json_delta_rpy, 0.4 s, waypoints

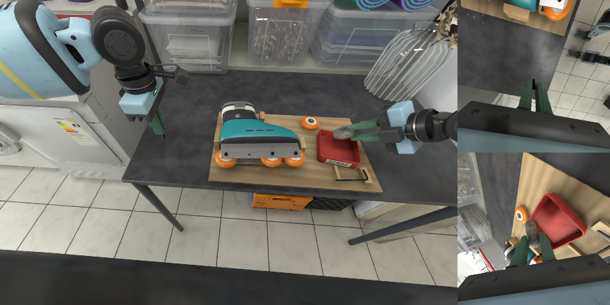R 576 -324 833, 51 44 -74, -57 -48 -67, 23. L 519 204 873, -1 0 -100, -100 0 1, 9. Base. Camera 215 5 1207, 58 4 -81, 7 -100 0

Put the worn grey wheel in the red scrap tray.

{"right": {"position": {"x": 0.0, "y": 0.0, "z": -42.0}, "rotation": {"roll": 0.1, "pitch": -0.1, "yaw": 0.1}, "grip": 0.16}, "left": {"position": {"x": 0.0, "y": 0.3, "z": 0.0}, "rotation": {"roll": 0.0, "pitch": -0.3, "yaw": -0.3}, "grip": 0.00}, "base": {"forward": -0.1, "left": -0.1, "turn_left": 0.0}}
